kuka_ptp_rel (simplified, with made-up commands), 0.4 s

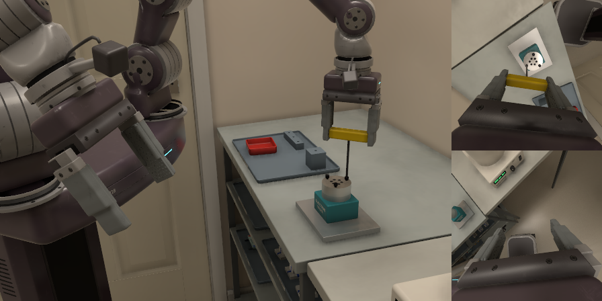R joints 27 -19 8 144 40 29 117, 322 -245 280, 47 11 -87, 8 -99 -8, 94. L joints 7 19 25 88 0 49 79, 465 235 185, -1 0 -100, -100 7 1, 75. Torso joints 700. Base. Camera 601 -594 503, -41 83 -38, 91 41 -7

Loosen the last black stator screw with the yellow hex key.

L: PTP_REL {A1 -0.08, A2 0.04, A3 -0.02, A4 -0.07, A5 -0.29, A6 -0.18, A7 51.06}
L: GRIP(65.0)
